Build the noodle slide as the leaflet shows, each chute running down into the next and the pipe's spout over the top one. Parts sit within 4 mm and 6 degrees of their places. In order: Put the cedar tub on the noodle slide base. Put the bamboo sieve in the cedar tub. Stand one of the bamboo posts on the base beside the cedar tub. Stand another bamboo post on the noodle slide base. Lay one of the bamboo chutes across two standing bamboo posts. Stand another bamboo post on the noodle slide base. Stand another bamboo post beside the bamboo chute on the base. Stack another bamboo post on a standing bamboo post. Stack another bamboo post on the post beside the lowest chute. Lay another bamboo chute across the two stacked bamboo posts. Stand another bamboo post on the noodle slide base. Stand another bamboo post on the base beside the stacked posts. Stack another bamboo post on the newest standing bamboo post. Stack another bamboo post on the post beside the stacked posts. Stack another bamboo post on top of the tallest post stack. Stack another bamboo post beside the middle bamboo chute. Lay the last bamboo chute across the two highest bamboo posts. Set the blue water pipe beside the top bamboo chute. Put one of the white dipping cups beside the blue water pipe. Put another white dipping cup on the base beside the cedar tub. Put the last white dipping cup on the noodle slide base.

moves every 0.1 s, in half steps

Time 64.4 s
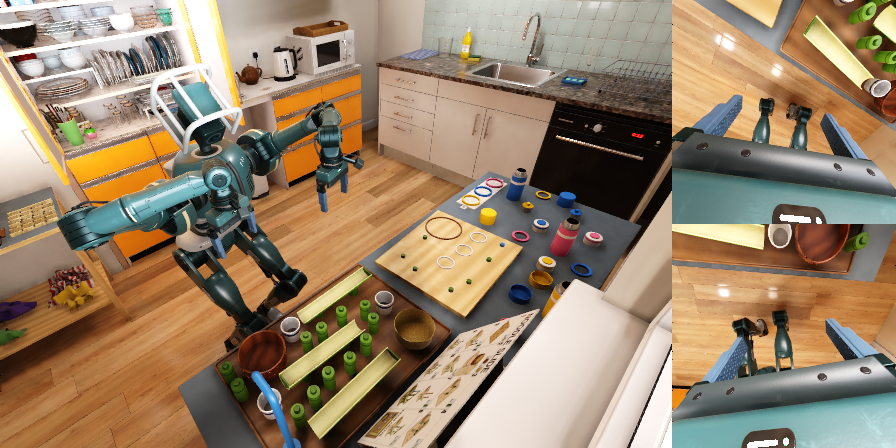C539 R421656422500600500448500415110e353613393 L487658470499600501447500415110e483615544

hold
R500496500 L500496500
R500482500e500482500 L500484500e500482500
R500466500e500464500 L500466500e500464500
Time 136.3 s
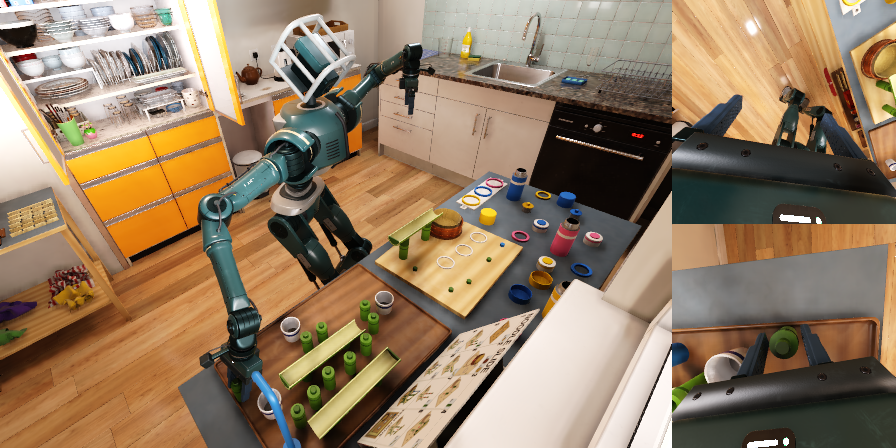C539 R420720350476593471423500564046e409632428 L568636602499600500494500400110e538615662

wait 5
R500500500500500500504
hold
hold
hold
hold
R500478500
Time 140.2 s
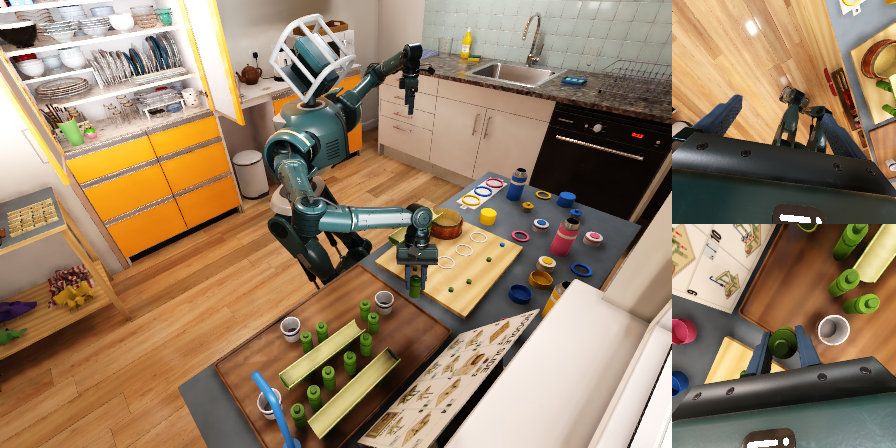C539 R543698410497593463400500508031e475631418 L568636602499600500494500400110e538615662

R599510549500486498500
R601510549500486498500
R597510547500486498500
R589514543500486500500
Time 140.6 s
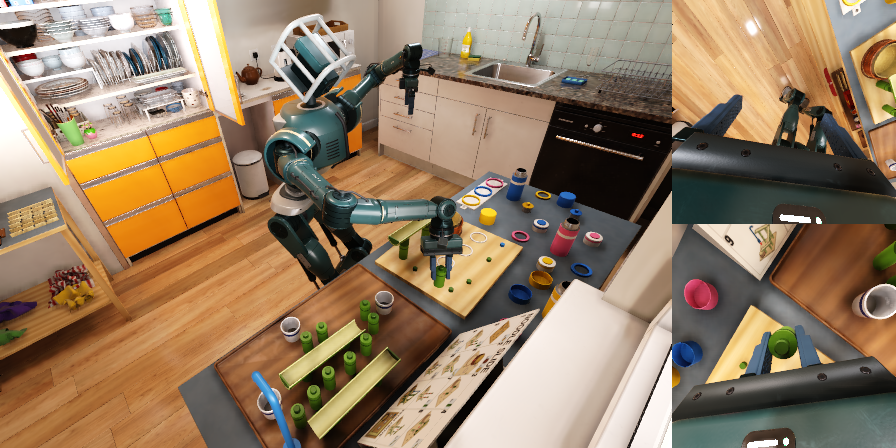C539 R567701422501593463400500497031e494633427 L568636602499600500494500400110e538615662

R574522537500488500500
R552534525
R530540512500496498500
R512530504
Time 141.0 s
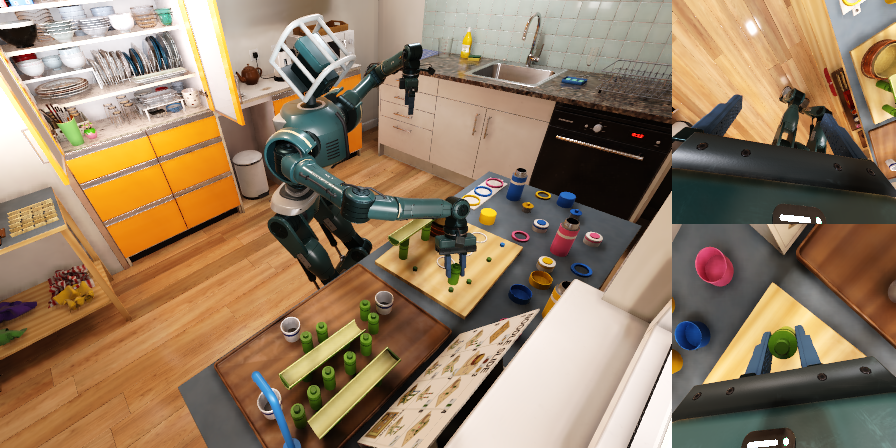C539 R579707428503593463400500491031e505637435 L568636603499600500494500400110e538615662

hold
hold
hold
R496516498
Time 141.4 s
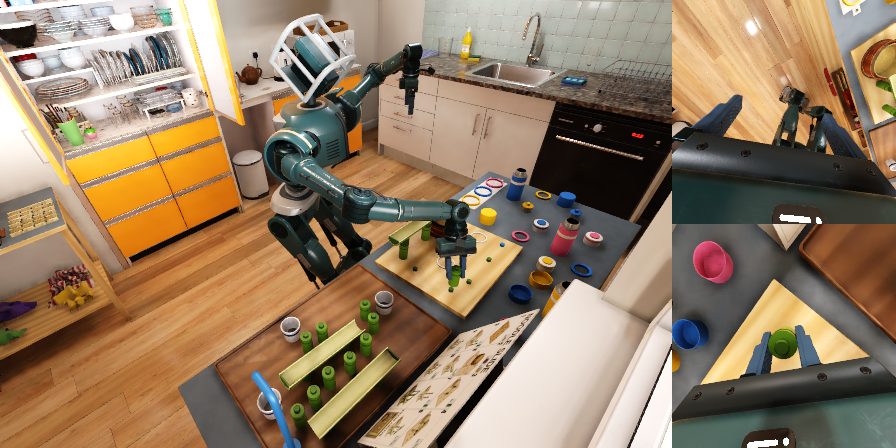C539 R579709428504593463400501491031e505638436 L568636602499600500494500400110e538615662

R492530498
R492532498
R498520500
R500516500
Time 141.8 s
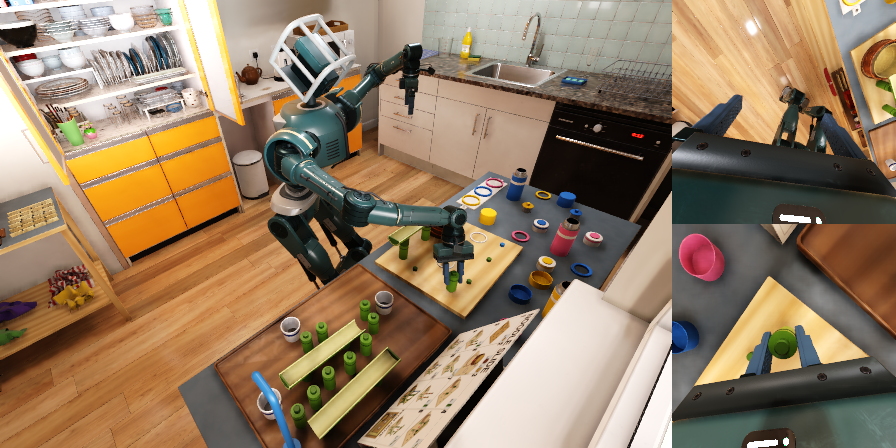C539 R578714428504593463400501491031e505641436 L568636602499600500494500400110e538615662

R500516500
R500514500
R500510500
R500506500
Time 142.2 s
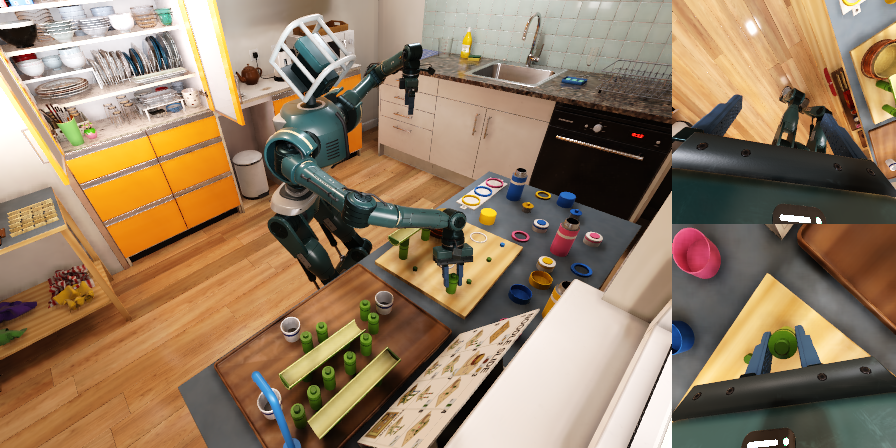C539 R578717428504593463400501491031e505642436 L568636602499600500494500400110e538615662

hold
hold
R500502500500500500512
hold
hold
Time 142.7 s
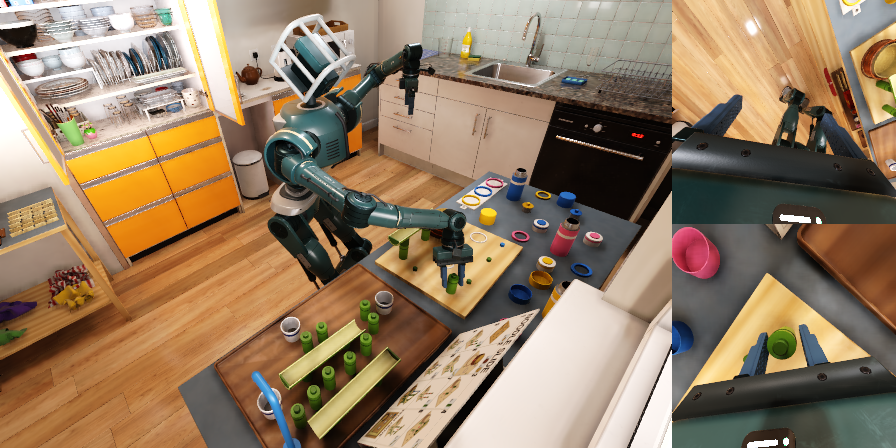C539 R578717428504593463400500491043e505642436 L568636602499600500494500400110e538615662

hold
R500486500
R500464500
R500436500
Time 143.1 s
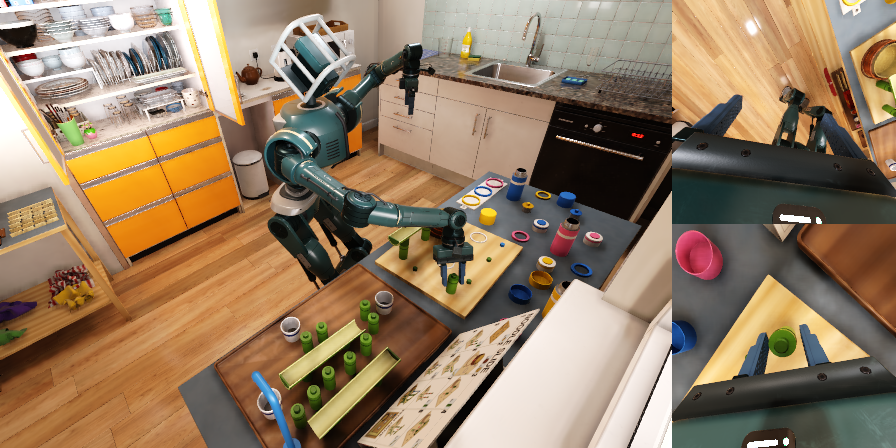C539 R578715428504593463400501491043e505641436 L568636602499600500494500400110e538615662

R498414500e494452486
R486410490
R470422478502500502500
R448450463506500502500
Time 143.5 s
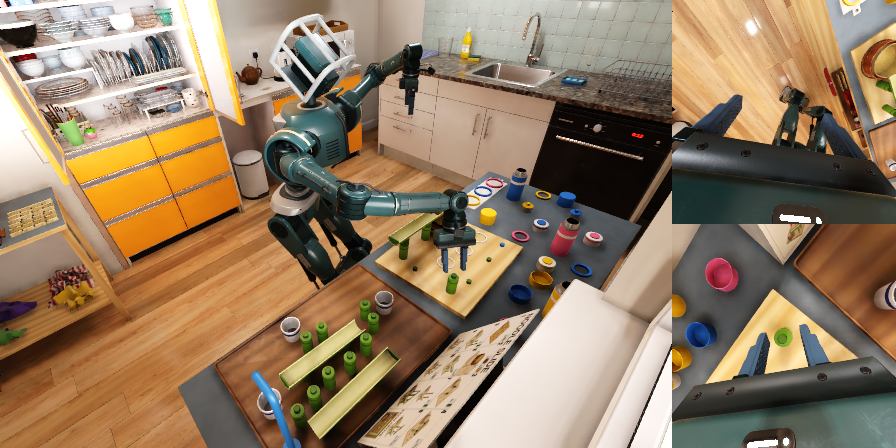C539 R575697426504593463400500491043e500631431 L568636603499600500494500400110e538615662

R433476451508500500500
R419496443510500500500
R413504437510500502500
R409506435510500502500
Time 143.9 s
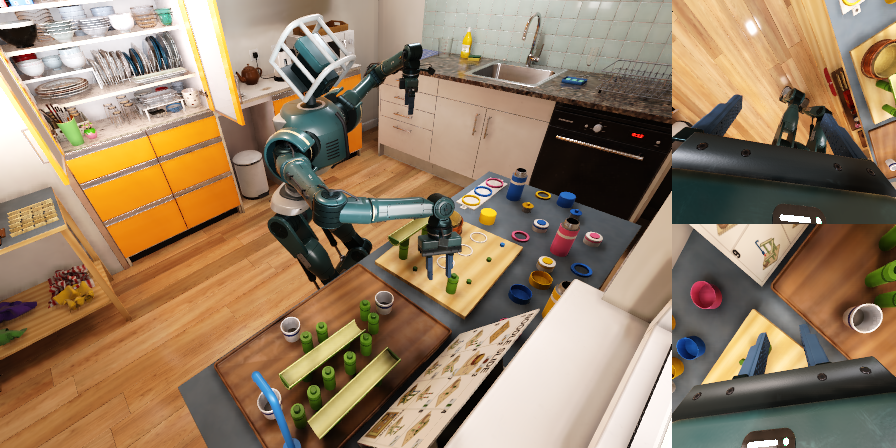C539 R562694416504595469400501491043e483630421 L568636602499600500494500400110e538615662

R409506437510500502500
R411508437510500502500
R411508437510500502500
R409506435510500500500
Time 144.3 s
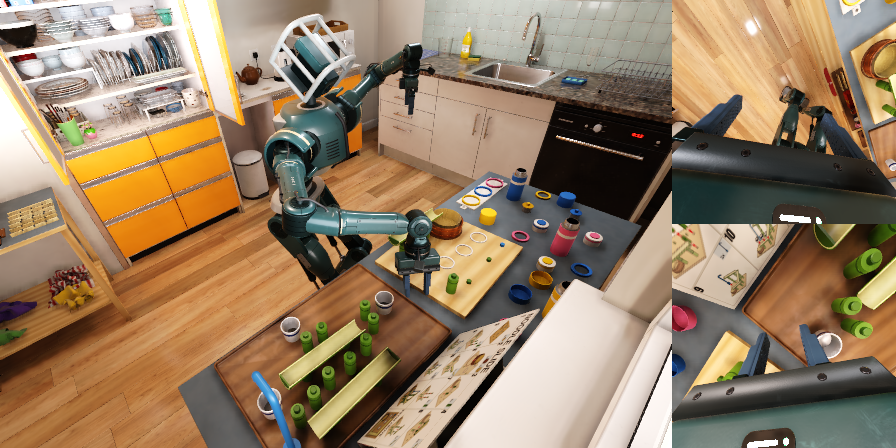C539 R540695401502597477400500491043e464630415 L568636602499600500494500400110e538615662

R411506435510500500500
R411506435510500502500
R411506435510500502500
R411506437510500500500
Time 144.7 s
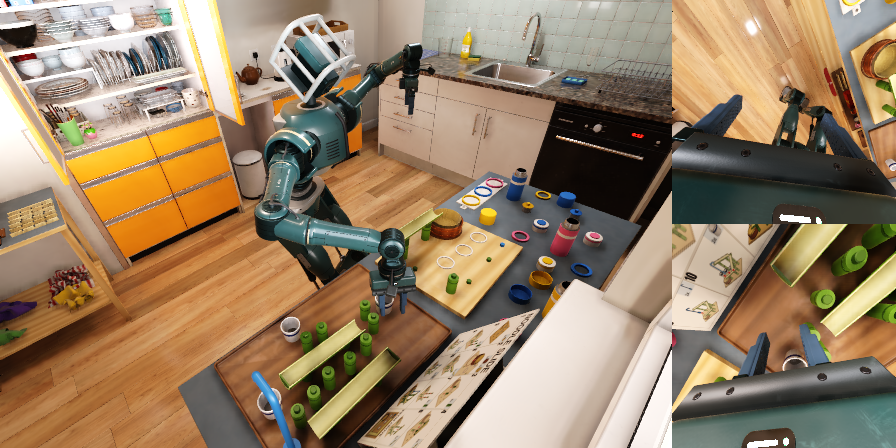C539 R521696387502599484400500490043e448631415 L568636602499600500494500400110e538615662

R409506437510500500500
R409506437510500502500
R409506435510500502500
R411506435510500500500
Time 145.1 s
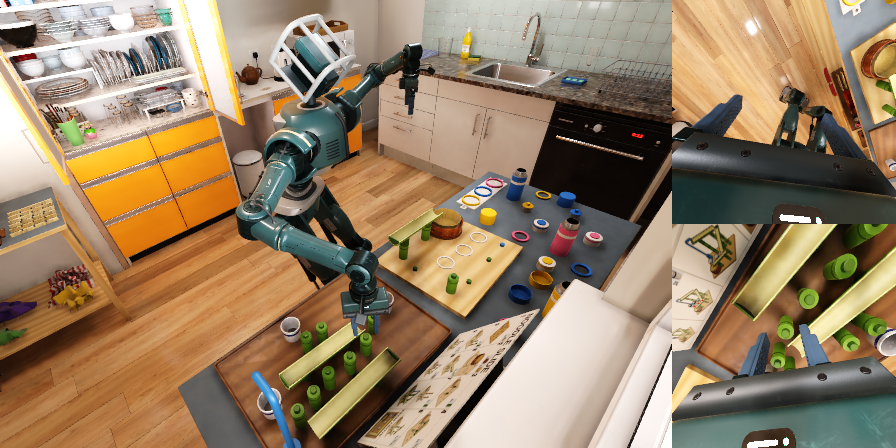C539 R502698374501600491400500490043e437631416 L568636602499600500494500400110e538615662

R411506435510500500500
R417510441508500502500
R425516445508500502500
R442528459506500500500
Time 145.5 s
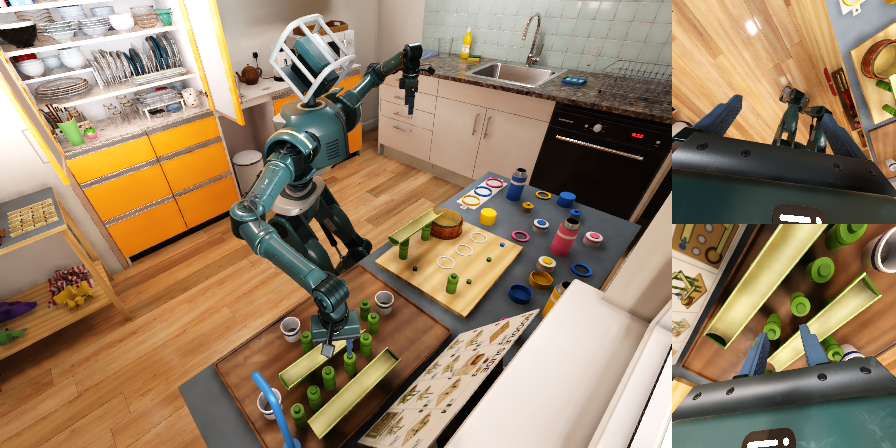C539 R484700361500600498400500491043e434631417 L568636602499600500494500400110e538615662

R464542474504500500500
R482538486
hold
R500504500
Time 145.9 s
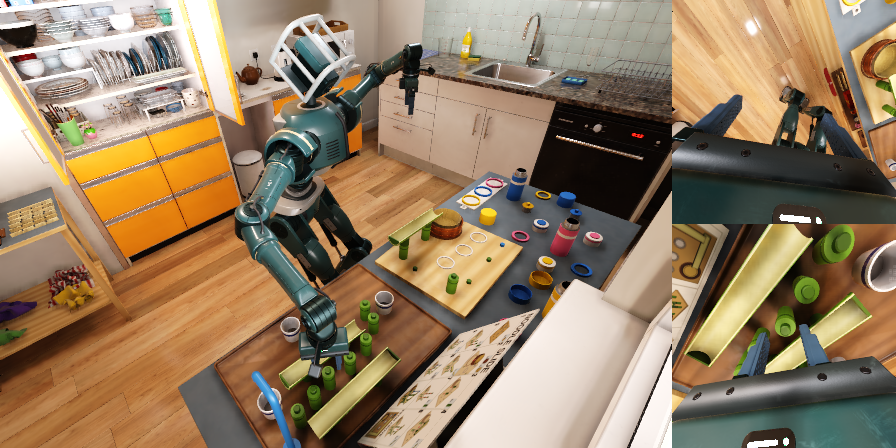C539 R479706357500600500400500491043e436633416 L568636602499600500494500400110e538615662

hold
hold
R500514500
R498534500
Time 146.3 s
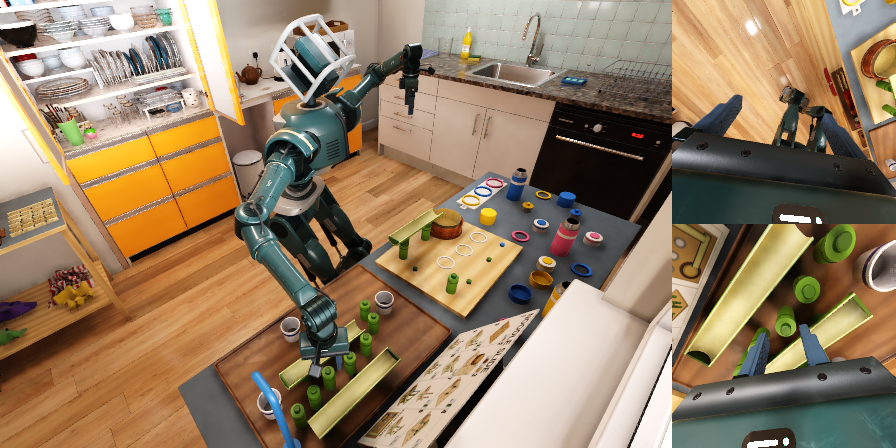C539 R479707357500600500400500491043e436633416 L568636602499600500494500400110e538615662

R498558500e520508494
R498570498
R502552498
R498528500
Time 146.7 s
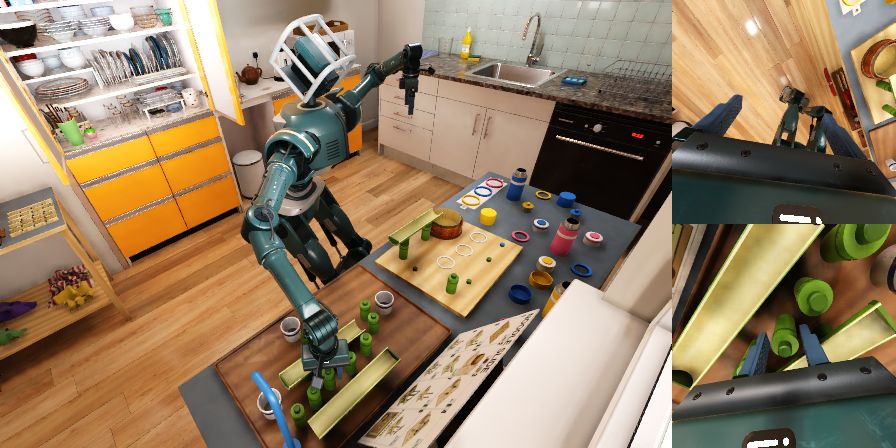C539 R479719357500600500400500490043e441635416 L568636602499600500494500400110e538615662

hold
R500500500
R502500500500500500481
hold
